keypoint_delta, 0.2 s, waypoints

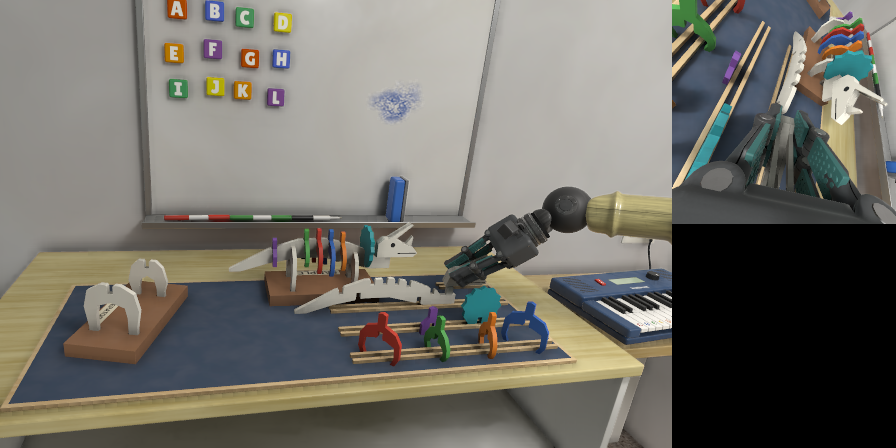R 283 387 890, -74 66 13, -22 -41 89, 17. Base. Camera 485, 3 33 94, 100 -8 0

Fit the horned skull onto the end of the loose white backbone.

R499508500496492516503507485 B500500500
